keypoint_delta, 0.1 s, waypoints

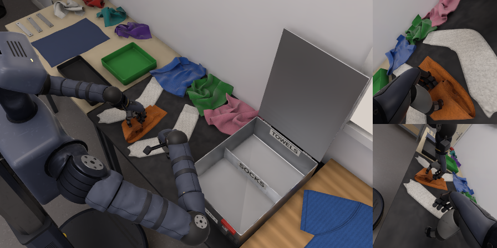R -95 1158 765, 0 100 0, -37 0 93, 53, tips 15 13 124, 21 81 125, 4 81 125, -12 81 122, -27 82 109. L -242 1229 959, -15 98 -11, -79 -19 -58, 36, tips 15 -21 124, 21 -73 125, 4 -72 125, -13 -73 122, -27 -75 109. Base. Camera 2062, -1 79 61, 100 1 0

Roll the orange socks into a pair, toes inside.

R500500500498499504502499496t500500500i500500500m500499500r500500499l500499500 L500500500503502502496500497t500500500i500500500m500499499r500500500l500501500 B500500500
